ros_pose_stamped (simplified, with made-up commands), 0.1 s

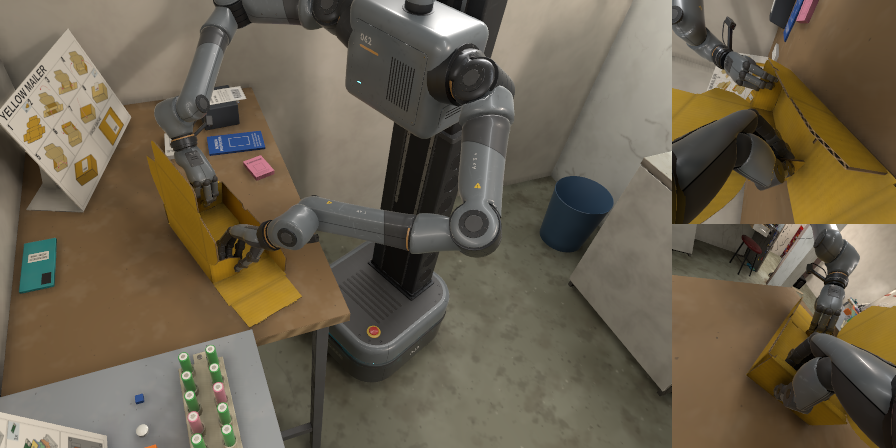R 504 -224 842, 11 0 -99, 5 100 0, 4, tips 17 37 122, 24 57 123, 6 57 122, -14 43 56. L 561 0 835, 50 -10 -86, 3 100 -9, 0, tips 16 -35 123, 24 -48 123, 6 -51 124, -14 -58 119. Base. Camera 908 673 1743, -48 -49 -72, -75 66 5
right_pose: {position: {x: 0.5035, y: -0.2243, z: 0.8424}, orientation: {x: 0.026, y: 0.998, z: 0.000, w: 0.053}}
right_gripper: {position: 0.0037}
right_thumb: {thumb_x: 0.0166, thumb_y: 0.0371, thumb_z: 0.1222}
right_index: {index_x: 0.0245, index_y: 0.0573, index_z: 0.1233}
right_middle: {middle_x: 0.0056, middle_y: 0.0572, middle_z: 0.1224}
right_ring: {ring_x: -0.0136, ring_y: 0.0430, ring_z: 0.0559}
left_pose: {position: {x: 0.5606, y: 0.0004, z: 0.8353}, orientation: {x: 0.004, y: 0.964, z: -0.049, w: 0.260}}
left_gripper: {position: 0.0000}
left_thumb: {thumb_x: 0.0159, thumb_y: -0.0353, thumb_z: 0.1227}
left_index: {index_x: 0.0235, index_y: -0.0475, index_z: 0.1228}
left_middle: {middle_x: 0.0056, middle_y: -0.0512, middle_z: 0.1244}
left_ring: {ring_x: -0.0136, ring_y: -0.0579, ring_z: 0.1194}
base: {forward: 0.0000, left: 0.0000, turn_left: 0.000}

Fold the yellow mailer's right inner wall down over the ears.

right_pose: {position: {x: 0.5038, y: -0.2235, z: 0.8277}, orientation: {x: 0.025, y: 0.999, z: -0.005, w: 0.045}}
right_gripper: {position: 0.0046}
right_thumb: {thumb_x: 0.0166, thumb_y: 0.0364, thumb_z: 0.1222}
right_index: {index_x: 0.0245, index_y: 0.0589, index_z: 0.1238}
right_middle: {middle_x: 0.0056, middle_y: 0.0587, middle_z: 0.1229}
right_ring: {ring_x: -0.0136, ring_y: 0.0435, ring_z: 0.0564}
left_pose: {position: {x: 0.5610, y: 0.0002, z: 0.8293}, orientation: {x: 0.004, y: 0.966, z: -0.048, w: 0.255}}
left_thumb: {thumb_x: 0.0199, thumb_y: -0.0608, thumb_z: 0.1125}
left_index: {index_x: 0.0226, index_y: -0.0317, index_z: 0.1140}
left_middle: {middle_x: 0.0056, middle_y: -0.0407, middle_z: 0.1185}
left_ring: {ring_x: -0.0132, ring_y: -0.0578, ring_z: 0.1193}
